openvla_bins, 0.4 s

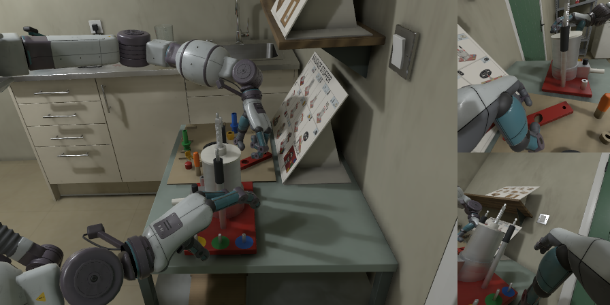R -9 142 641, 59 30 75, 60 -78 -16, 119, tips 21 -14 152, 30 130 154, 6 130 154. L 58 6 1030, -22 92 32, -55 -39 74, 26, tips 24 -26 133, 25 -90 135, 9 -55 93. Base. Camera 1419, -6 -86 -51

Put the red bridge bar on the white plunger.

128 128 128 128 128 128 255 128 128 128 128 128 128 128 128 128 126 152 139 126 126 128 57 128 128 128 128 128 128 128 128 128 128 128 128
